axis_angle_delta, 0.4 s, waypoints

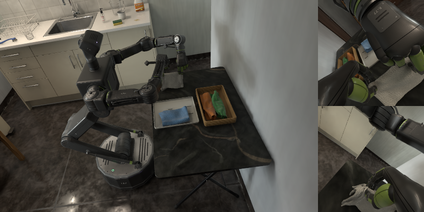R 423 164 132, 0 6 -100, 0 100 6, 7, tips 16 38 123, 23 59 124, 6 62 124, -10 43 56, -22 42 51. L 547 168 131, -1 6 -100, -1 100 6, 7, tips 17 -37 123, 23 -58 124, 6 -60 124, -10 -43 56, -22 -42 51. Base. Camera 525 -1177 1029, -10 74 -66, 99 0 -15

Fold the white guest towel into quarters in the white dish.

right position: -0.1 -3.3 -1.1; rotation: 1.00 0.03 0.09 2.1; gripper: 0.0; thumb: 0.0 0.8 -0.3; index: -0.1 -0.5 -0.2; middle: 0.0 -0.5 -0.2; ring: 0.0 0.0 0.0; little: 0.0 0.0 0.0
left position: 0.0 -3.0 -1.0; rotation: 0.98 -0.04 0.17 2.5; gripper: 0.0; thumb: 0.0 -1.0 -0.3; index: 0.0 0.3 -0.1; middle: 0.0 0.4 -0.1; ring: 0.0 0.0 0.0; little: 0.0 0.0 0.0
base: 0.0 0.0 0.0
